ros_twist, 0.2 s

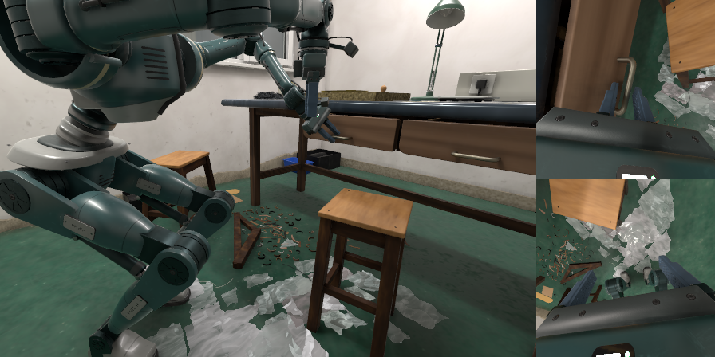R 480 5 739, 0 0 -100, 0 -100 0, 110. L 595 328 632, 74 15 -66, -51 -52 -69, 26. Camera 439 -648 768, -9 95 -31, 100 10 1

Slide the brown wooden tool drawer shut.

right_twist: {linear: {x: 0.000, y: 0.000, z: 0.000}, angular: {x: 0.00, y: 0.00, z: 0.00}}
right_gripper: {position: 0.110}
left_twist: {linear: {x: 0.013, y: 0.002, z: -0.014}, angular: {x: 0.00, y: 0.00, z: 0.00}}
left_gripper: {position: 0.026}
